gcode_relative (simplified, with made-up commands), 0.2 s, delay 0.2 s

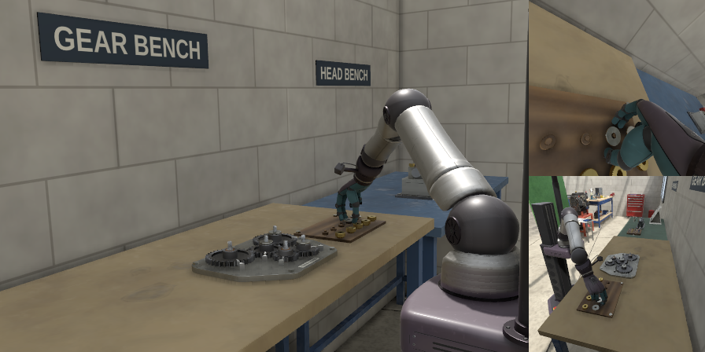R 588 -490 875, 0 0 -100, 88 -47 0, 44, tips 15 17 125, 24 75 125, 6 76 126, -10 41 66, -22 39 59. Base. Camera -191 924 1241, 61 -78 -14, -79 -61 -3

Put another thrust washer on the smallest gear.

G91 G1 X0.0 Y0.0 Z0.0 A0.0 B0.0 C0.0 S35.5
M100 (thumb) -0.1 6.6 0.0
M100 (index) 0.0 -4.8 0.0
M100 (middle) 0.0 -6.1 0.0
